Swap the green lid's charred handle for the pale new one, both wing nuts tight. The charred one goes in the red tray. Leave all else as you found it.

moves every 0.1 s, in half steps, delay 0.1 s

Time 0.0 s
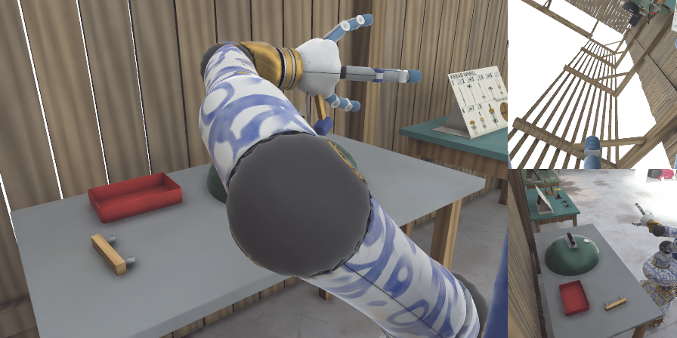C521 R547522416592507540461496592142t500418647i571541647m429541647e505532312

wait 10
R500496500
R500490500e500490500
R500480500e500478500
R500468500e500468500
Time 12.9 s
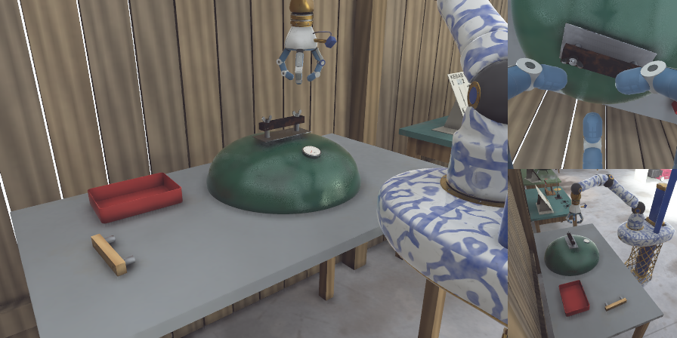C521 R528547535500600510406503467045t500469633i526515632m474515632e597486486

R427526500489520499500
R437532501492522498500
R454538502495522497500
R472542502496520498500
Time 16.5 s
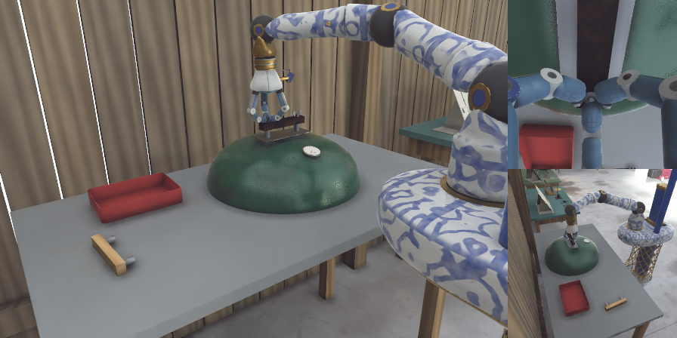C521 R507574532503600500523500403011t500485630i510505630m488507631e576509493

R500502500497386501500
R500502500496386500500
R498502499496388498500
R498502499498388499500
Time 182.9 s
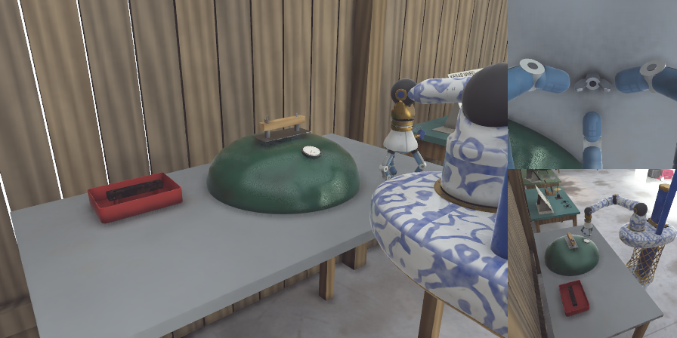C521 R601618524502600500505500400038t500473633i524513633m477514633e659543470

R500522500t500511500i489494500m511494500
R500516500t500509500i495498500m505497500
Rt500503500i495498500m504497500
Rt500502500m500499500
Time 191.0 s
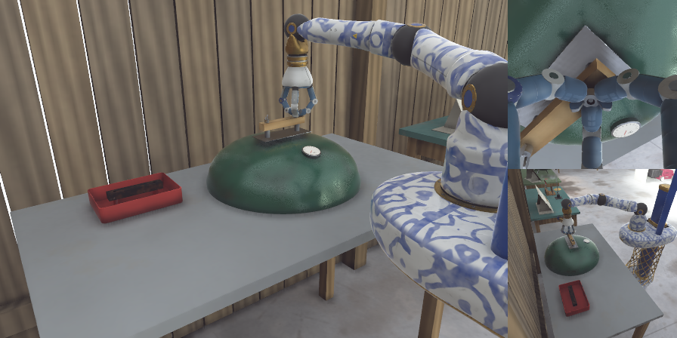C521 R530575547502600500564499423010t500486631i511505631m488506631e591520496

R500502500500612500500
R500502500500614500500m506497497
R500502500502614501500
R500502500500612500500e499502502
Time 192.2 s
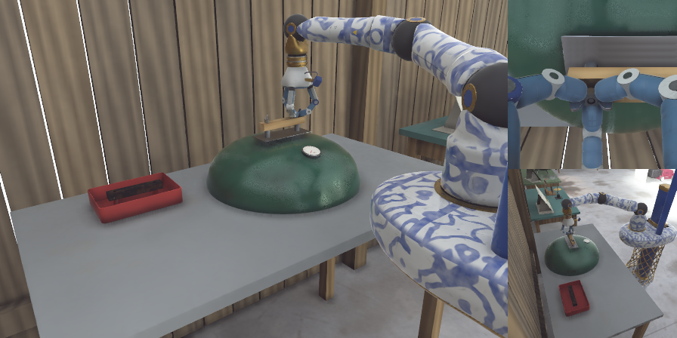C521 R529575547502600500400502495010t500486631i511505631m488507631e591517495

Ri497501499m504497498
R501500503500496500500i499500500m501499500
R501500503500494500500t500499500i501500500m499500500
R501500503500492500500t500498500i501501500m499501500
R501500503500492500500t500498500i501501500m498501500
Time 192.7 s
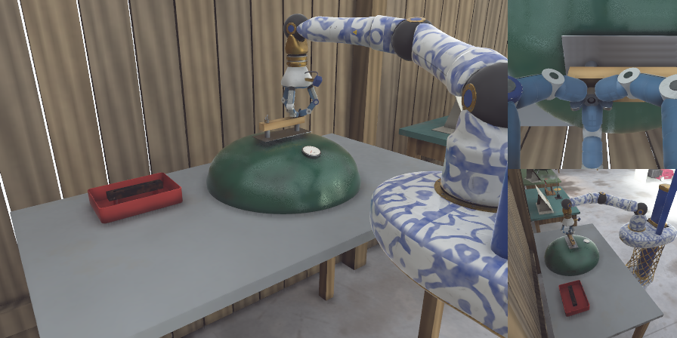C521 R529574547502600500400502494011t500486631i512505631m488507632e591517495

R501500503500492500500t500497500i502502500m498501500
R501500503500488500500t500494500i506504500m495503500
R500500500500472500500t500487502i511508501m491505501
R500500500500452500500t500487502e498510504
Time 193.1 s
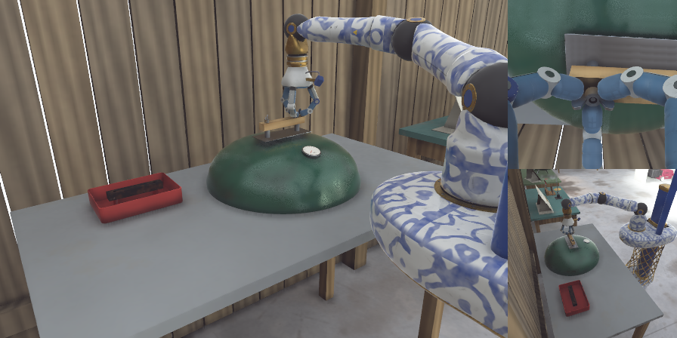C521 R529575548502600501401502487018t500482631i514507631m485508632e591518495

R500500500500424500500t500494501i506505501
R500500500500400500500t500500499i502502501
R501500498498392499500m499501500
R500500500498390499500t500502500
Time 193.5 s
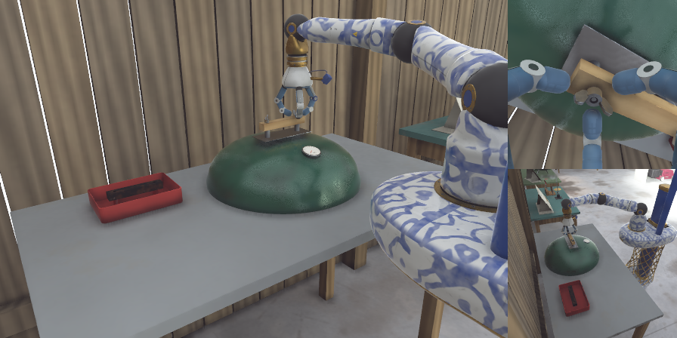C521 R529575548501600501422501438038t500472633i523513632m478513633e591519495

R498500499500388500500
R500500500500388500500e502508501
R500500500500390500500
R500500500500390500500
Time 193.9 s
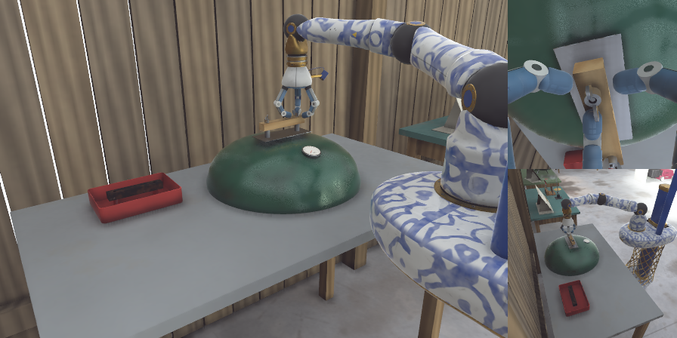C521 R529575547502600500494500400037t500474633i523514633m478513633e591520496

R500498500500388500500
R502498501500388500500
R499500502500390500500i500497499e502508501
R500500500500390500500
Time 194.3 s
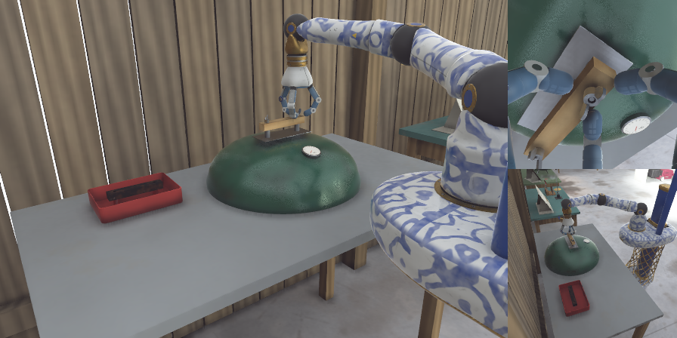C521 R529575547502600500571499429037t500474633i524514633m478513633e591520496

R500500500500388500500
R500500500500388500500
R500500500500388500500
R500500500498390499500e501508498
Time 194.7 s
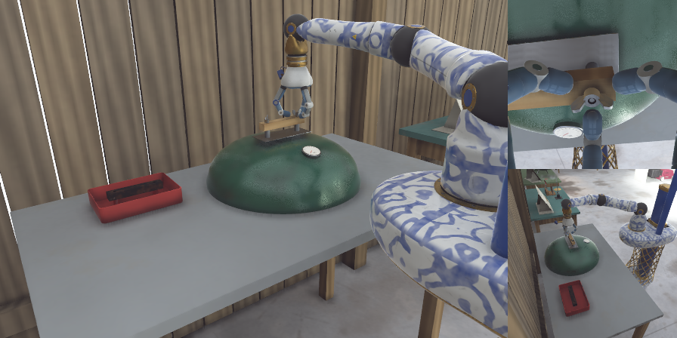C521 R529575548502600501600498495037t500474633i523513632m478513633e591521496

R500500500498390499500
R500500500500390500500
R501498498500388500500
R502498501498388499500
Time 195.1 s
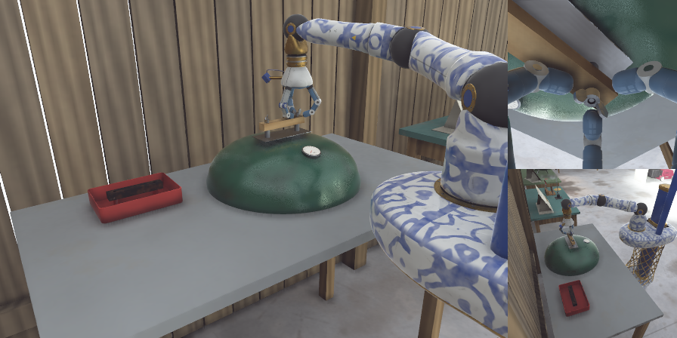C521 R529575547502600500570498571036t500474633i523513632m478513633e591522496

R500500500498390499500
R500500500500390500500e498510504
R500500500500388500500
R500500500498396499500
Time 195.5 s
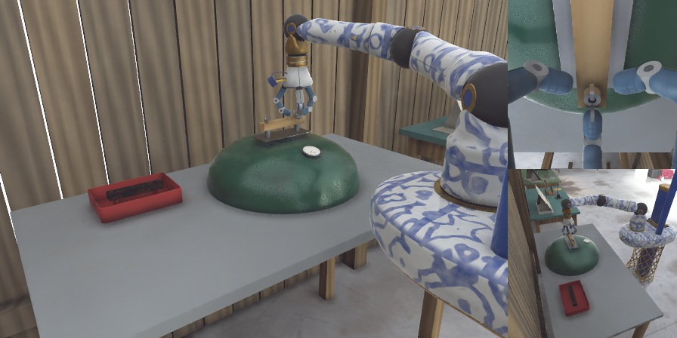C521 R529574547502600501483500599037t500474633i523513632m478513633e591523496

R500500500498436499500
R500500500500478500500
hold
hold
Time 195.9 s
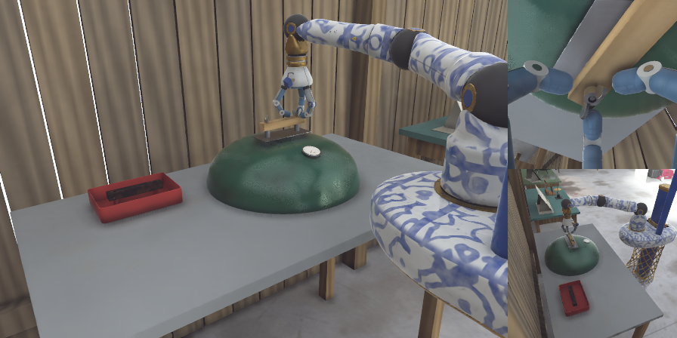C521 R529575548502600500438501578037t500474633i523513632m478513633e591523496

R497498501500506500500t500502500i498499500m502498500
R496498503500512500500t500508500i493496500m507496500
R499498502500512500500t500512500i490494500m510494500
R500498500500508500500t500500499i499500499m501499499
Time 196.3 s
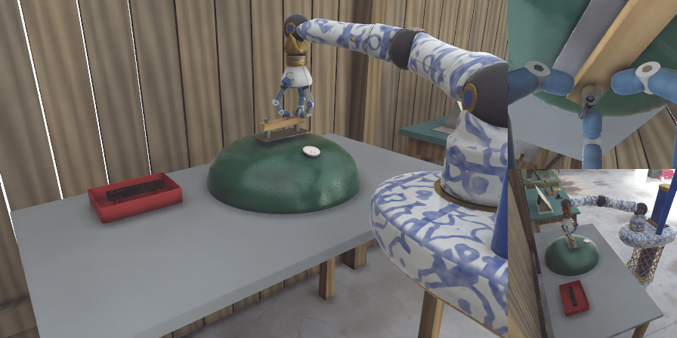C521 R529574548502600500441501581032t500476633i522512633m479512633e590523496

R500498500500506500500t500501498i496498497m504498497
R500500500500510500500t500501500i497498500m503498500
R500500500500526500500t500503501i497498501m503498501
R500500500500546500500t500503501i497499502m503499502
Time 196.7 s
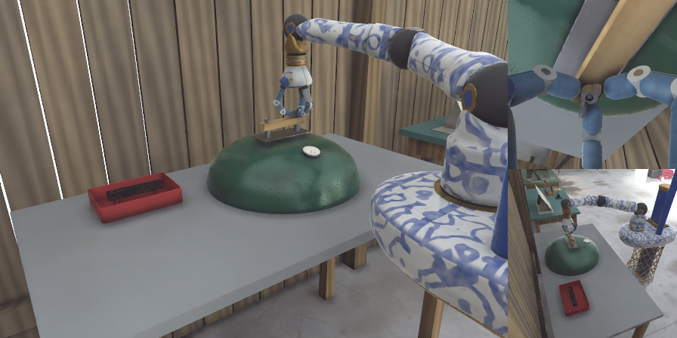C521 R529574548502600500447501584020t500481632i516509631m485508631e590523496

R500500500500574500500t500501500i499500500m501500500
R503500499502598501500t500502498i497498497m503498497e503502504
R503498499502608501500t500504497i495497496m505495495
R501498498500610500500i494497496m506494495
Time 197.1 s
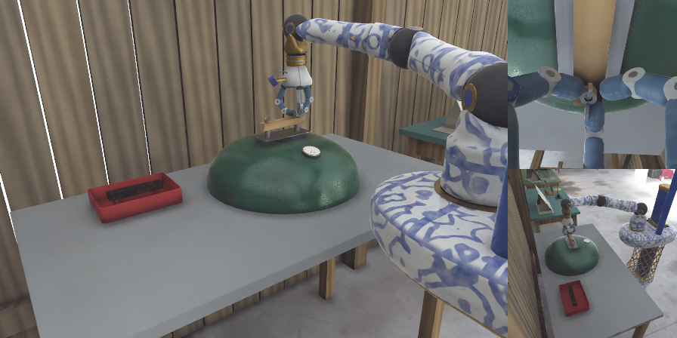C521 R529574548502600500497500600016t500483632i513508632m488510633e590522496

R501498498500610500500t500505498i495497498m506494496
R501498498502610501500
R501498498502610501500t500505498e507500499
R501498498500610500500i497497499
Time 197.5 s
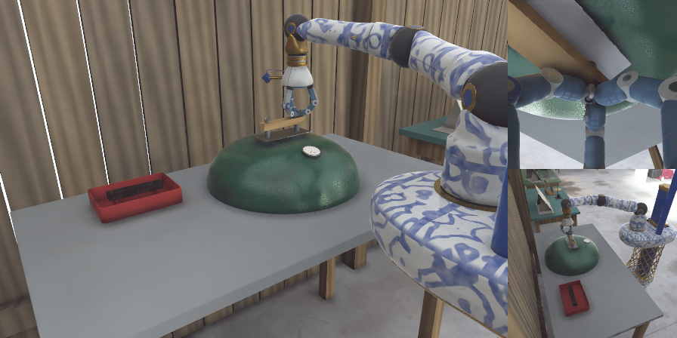C521 R530574548502600500572499569009t500485632i509506629m491508631e591521496

R499498497500610500500m503495499
R499498497501610498500t500504498i499498499m502495499
R499500497501610498500t500503498i500499499m501496499e501500498
R496500498502610501500t500502499i501499500m499496499
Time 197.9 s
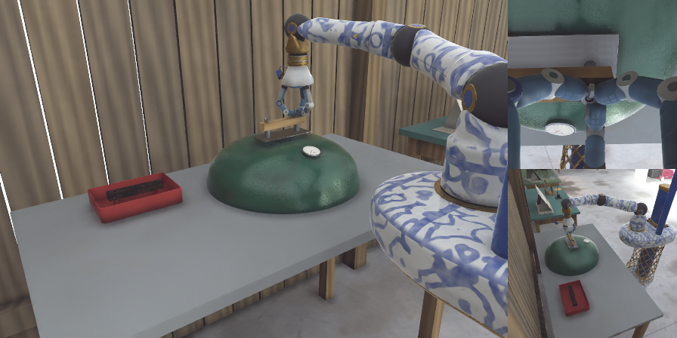C521 R530574548502600500600498493009t500486632i509506630m491508632e591521496

R496500498502610501500t500501499i501499500m499496500
R498500499500610500500m498496500
R496500498500610500500i501500500m498497500e495502502
R496500500500610500500t500501500i501500501
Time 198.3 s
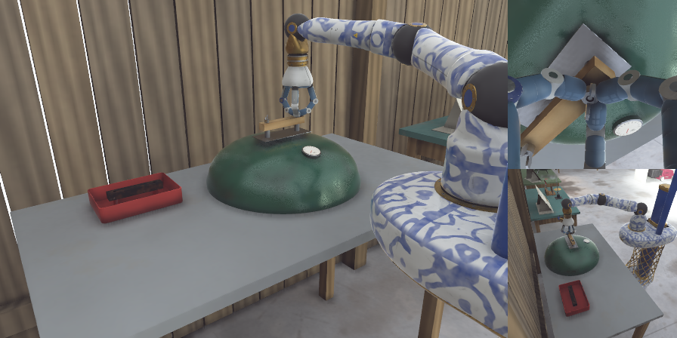C521 R530574547502600500562499422010t500485632i510506631m491509632e591520496

R497500501500610500500
R497500501501610498500m498497501
R497500501500610500500t500500499
R496500503502610501500i501500500m498497500e495502502
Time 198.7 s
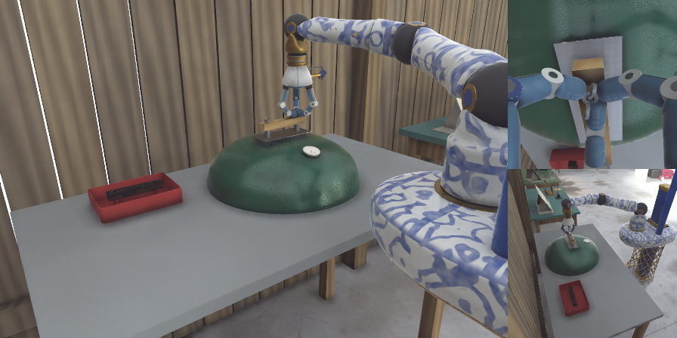C521 R529574547502600500494500400011t500485633i511507632m491509632e591519496

R496500503500610500500
R498500504500610500500t500501500
R499500502500610500500i499500500m499497500
R501500503500602500500t500503499i497499499m500496499
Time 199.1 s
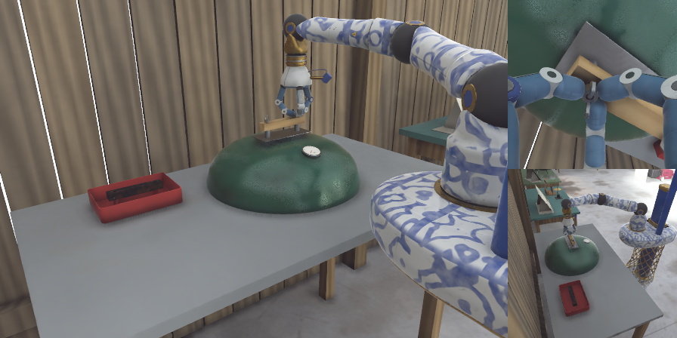C521 R529574547502600500416501446012t500484632i512506632m491509632e590519495

R501500503500564500500
R499500502500524500500
Ri499500500
Rt500502499i501500500m499497500
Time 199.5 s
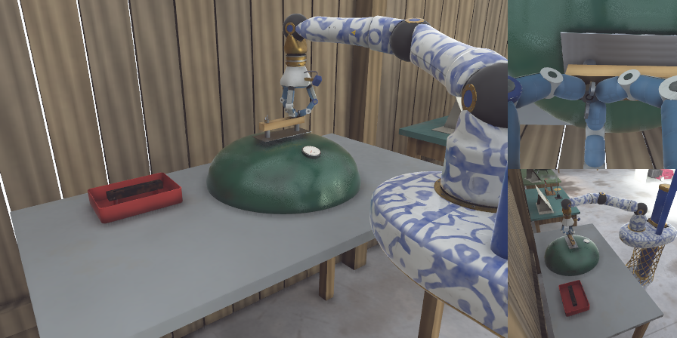C521 R529574547502600500400502492010t500485633i510506631m492508632e590518495

R502500501t500501499m499498500
R502498501500496500500t500501500i500500499m500499500
R504498502500494500500t500499500i499500500m499500500
R504498500500494500500t500498500i501501500m499500500
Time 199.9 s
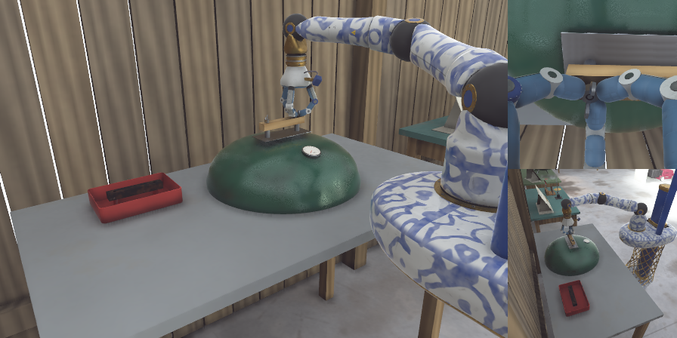C521 R529574547502600500400502491011t500485633i511506631m492509632e590518495

R503498499500494500500t500497500i502501500m498501500
R502498501500494500500t500497500i503501500m497501500
R502500501500490500500t500495500i506503500m492502500
R500500500500474500500t500491500i510505501m485505500
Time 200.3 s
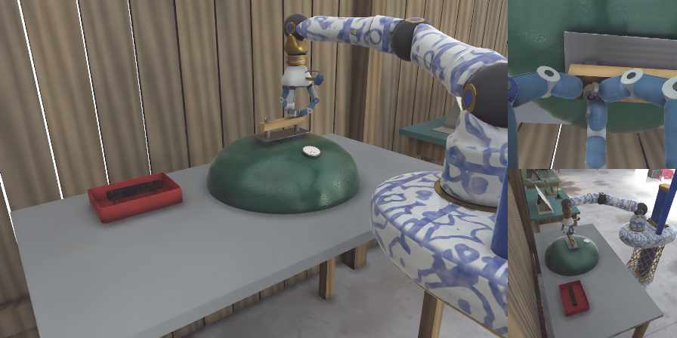C521 R529574547502600500401502486015t500482633i513508632m490510632e590518495

R500500500500452500500t500493500i509505501m484505500
R500498500500424500500m489503500e501510503
R500498500500402500500m497500500
R500500500498390499500m501498501
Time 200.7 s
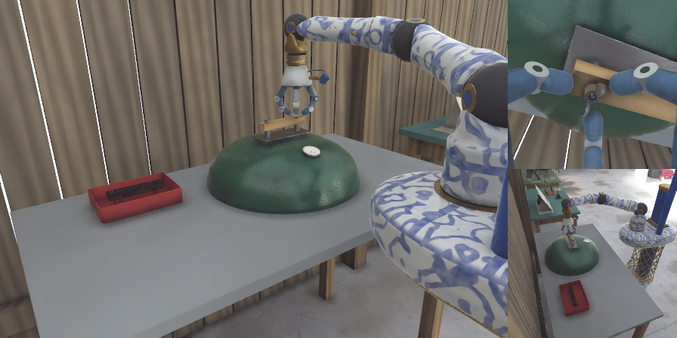C521 R529574548501600501412502452037t500474633i522512633m475515632e591519495

R500500500498388499500
R500500500500390500500
R500500500500390500500m501500500
R500500500500388500500
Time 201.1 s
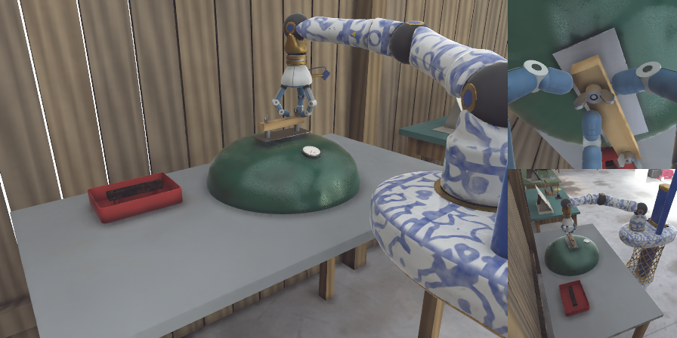C521 R529574548502600500476500403037t500473633i523513633m476513633e590519495

R500500500500388500500e501512503
R501498498500390500500
R500500500500390500500
R500500500500390500500
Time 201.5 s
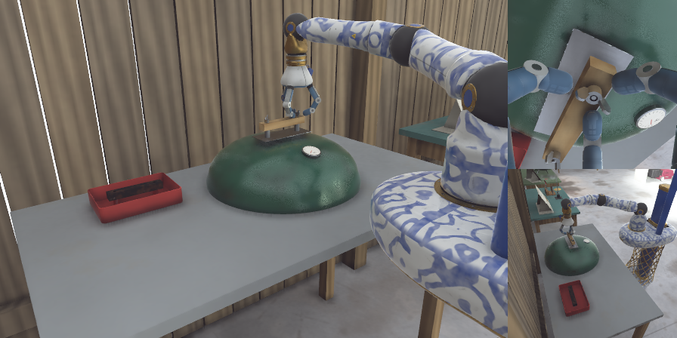C521 R529574548502600500548499412037t500473633i523513633m477514633e590521496

R500500500498388499500
R502500501498388499500
R500500500500390500500
R501500498499388502500e503510504
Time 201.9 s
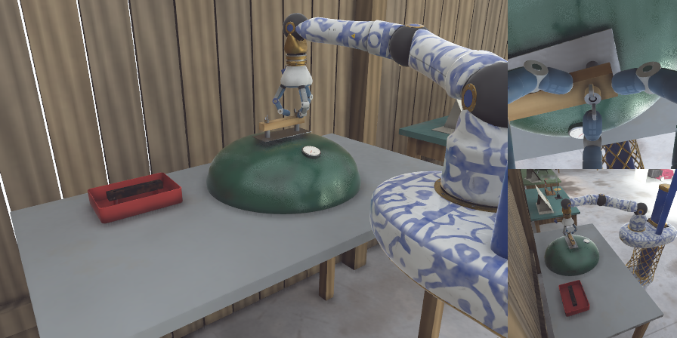C521 R529574548502600500599498488037t500473633i523513633m477514633e590521496

R501498498497388501500
R500500500500390500500
R500500500500390500500
R500498500500390500500
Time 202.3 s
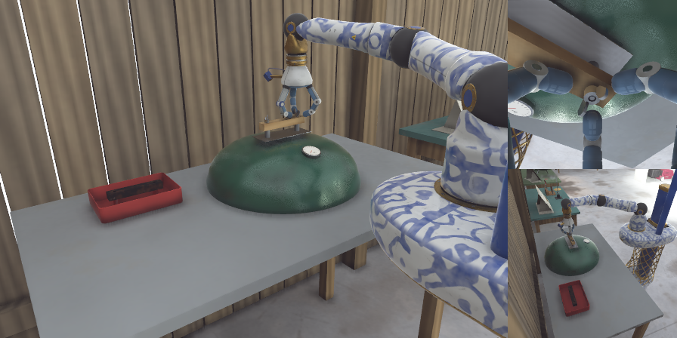C521 R529574547502600500575498566037t500473633i523513633m477514633e590522496

R500498500500388500500
R500500500498388499500
R500500500498388499500e495510502
R500500500500390500500
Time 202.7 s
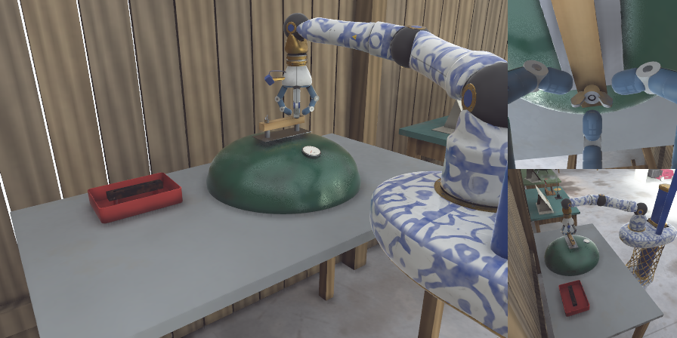C521 R529574547502600500500500600037t500473633i523513633m477514633e590522496

R502500501500398500500
R500500500498436499500
R498500499498476499500
hold
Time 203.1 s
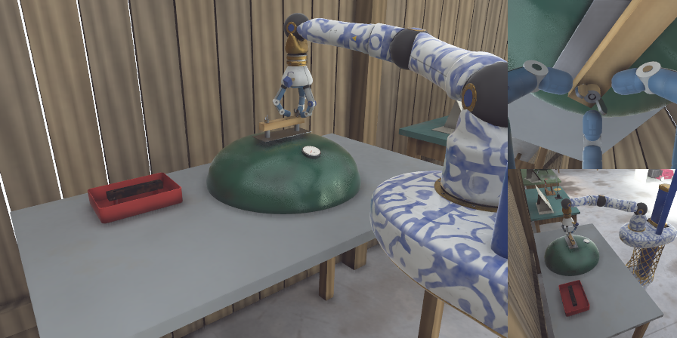C521 R529574548502600500436501577037t500473633i523513633m477514633e590523496

hold
R502500501500494500500t500503500i497499500m503498500
R502500501501488498500t500508500i493496500m507496500
R503500499501494498500t500512500i490494500m511494500
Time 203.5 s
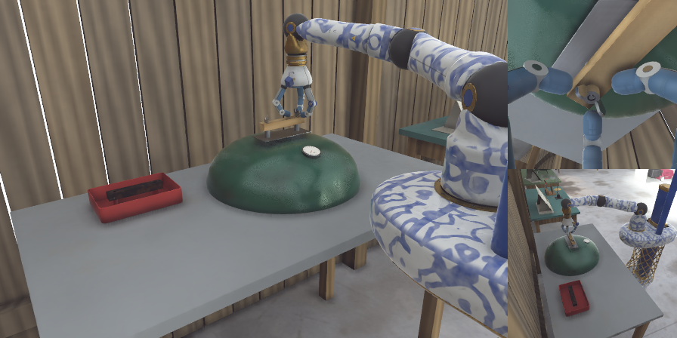C521 R529574547502600500433501574036t500474633i522513633m477513633e590523496

R501500498500502500500t500501499i498498499m503499499
R500500500500506500500t500501498i496498497m504498497
R500500500500510500500t500502496i496498495m504497495
R500498500500526500500t500506497i494496496m506496496
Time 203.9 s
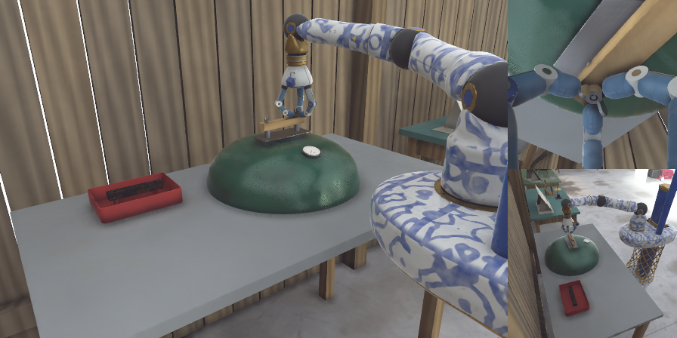C521 R530574547503600500432501574022t500480632i516509632m484510632e590523496

R500498500500548500500t500505498i495497498
R498498499500578500500
R498498499502602501500t500505498i496498499m502499500e499504502
R498498499503610499500
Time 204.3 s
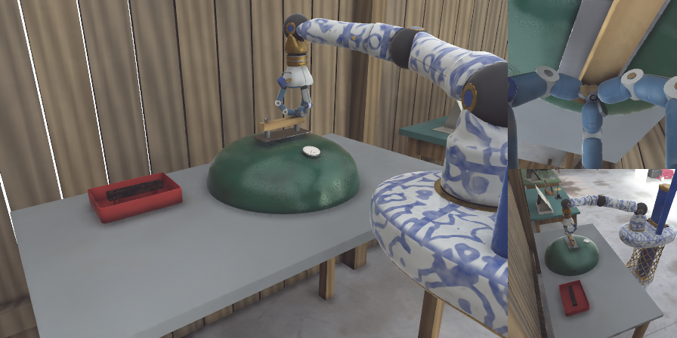C521 R530574547503600500455501589013t500482631i512507629m489506628e590522496

R500500500501612498500t500506498m503499500
R498500499500614500500i496497498
R498500499502614501500
R498500499503614499500m503499499
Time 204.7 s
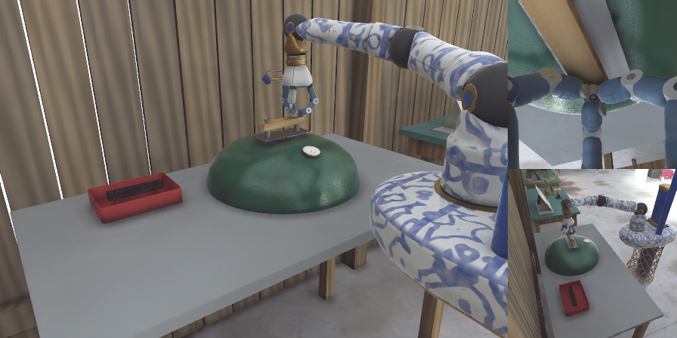C521 R529574547503600500535499593012t500484632i511507630m489506629e590522496

R498500499503614499500e500502500
R498500499502612501500
R500500500502614501500
R499500502500614500500
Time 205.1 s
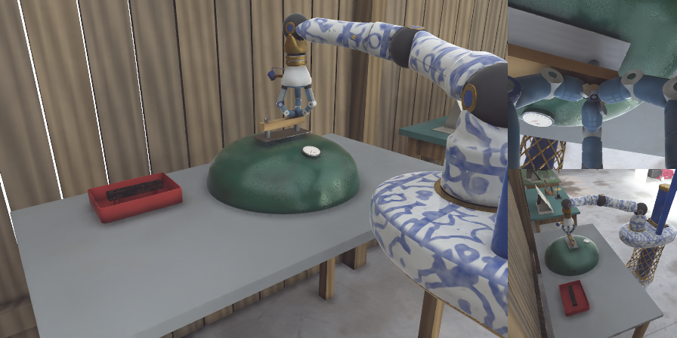C521 R529574547502600500597498524011t500485632i512508631m489506630e590522496

R499500502500612500500
R499500502503612499500e497502501
R499500502503614499500
R499500502502614501500
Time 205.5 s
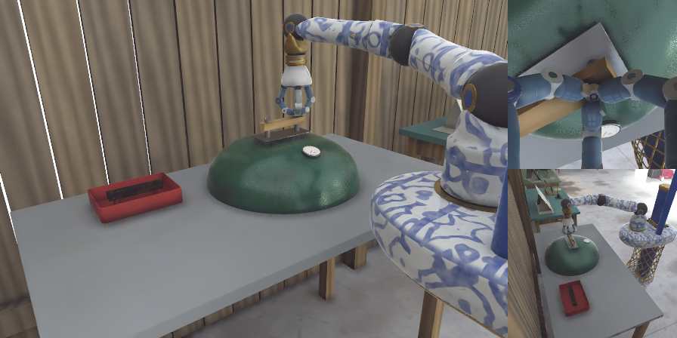C521 R529574547503600500582498442011t500485632i512508631m490506630e590521496

R500500500502614501500
R500500500501612498500
R499500502501612498500
R500500500502614501500e502500501
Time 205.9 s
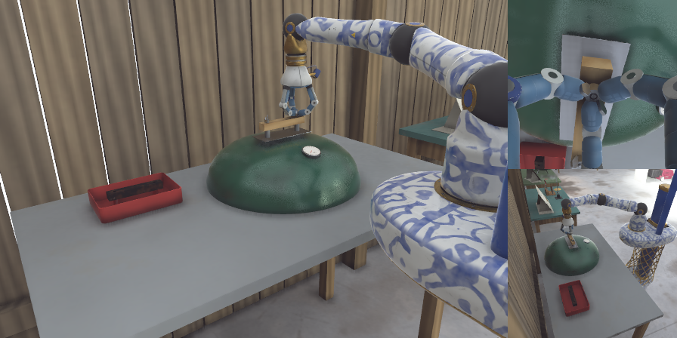C521 R529574547503600500509500400011t500485632i512507631m490505630e590520495

R502500501502614501500
R502500501500614500500
R500500500501614498500
R500500500503612499500e501498498
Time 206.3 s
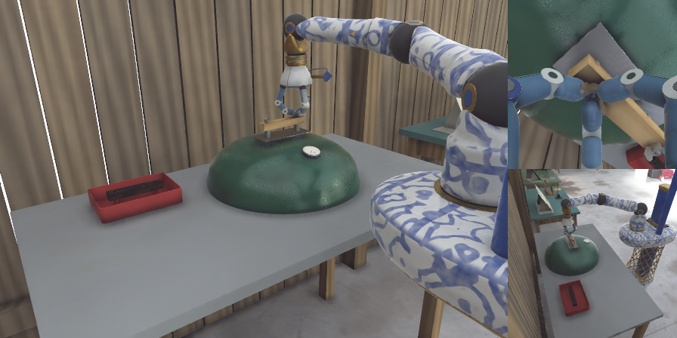C521 R529574548502600500439501421010t500485632i512507631m490505629e590519495

R501500498502604501500
R501500498500566500500
hold
hold
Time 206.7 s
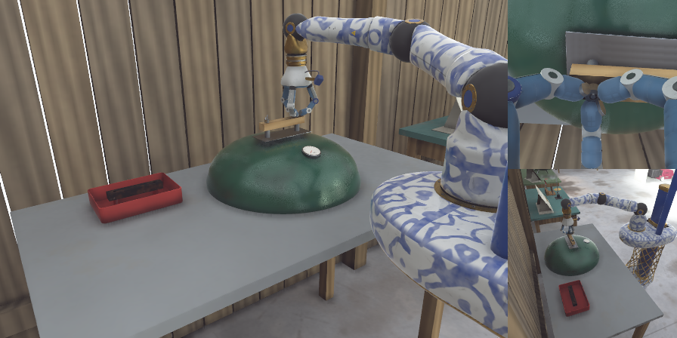C521 R529574548502600500400502490010t500485632i512507630m490505629e590518495

hold
R499498497500496500500t500502498i497498498m501500499
R499498497500494500500t500496500i503501500m496503501
R499498497500494500500t500490502i509505502m490507503
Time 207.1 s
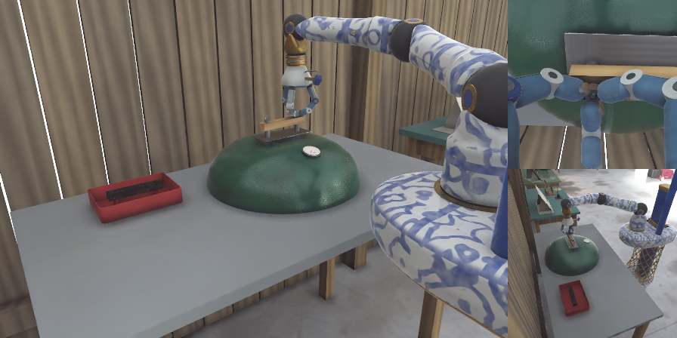C521 R529574548503600500400503492010t500485632i512507630m490505629e589518495

R499498497500494500500t500489501i511506502m488508503
R501498498500492500500t500490501i509505502
R502498501500490500500t500496500
R500498500500474500500
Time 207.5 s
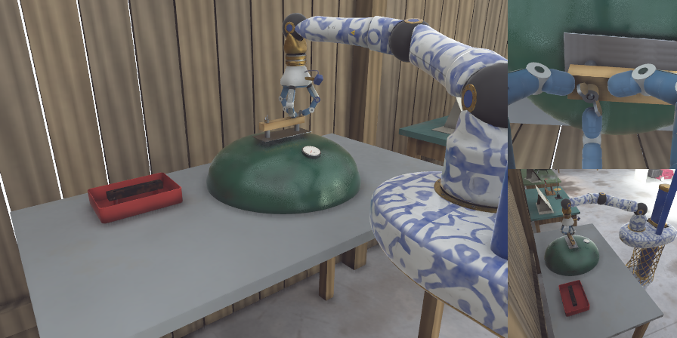C521 R529574547503600500401503486033t500474633i521512632m479512632e590518495

R500500500500452500500t500501500
R500500500500424500500
R500500500499400502500
R500500500497392501500e502510501
